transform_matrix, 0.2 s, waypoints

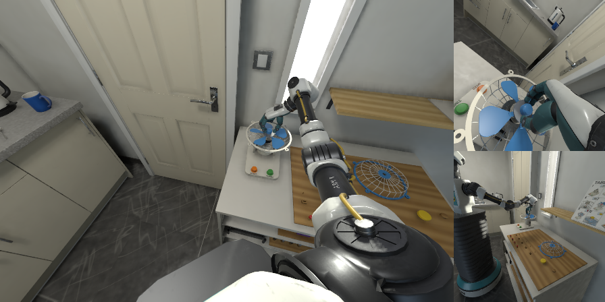R 520 -494 188, 0 0 -100, 60 80 0, 29, tips 15 25 124, 24 69 125, 6 69 125, -10 40 66, -21 39 59. Base. Head -26 47. Camera 72 -41 705, 60 -30 -74, -44 -90 0
matrix: -0.802 0.597 0.002 0.520 0.597 0.802 -0.003 -0.494 -0.004 -0.001 -1.000 0.188; gripper: 0.029; thumb: 0.015 0.025 0.124; index: 0.024 0.069 0.125; middle: 0.006 0.069 0.125; ring: -0.010 0.040 0.066; little: -0.021 0.039 0.059
base: 0.000 0.000 0.000
head: -0.455 0.822

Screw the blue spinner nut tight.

matrix: -0.818 0.575 0.001 0.519 0.575 0.818 -0.002 -0.494 -0.002 -0.001 -1.000 0.188; gripper: 0.028; ring: -0.010 0.040 0.065
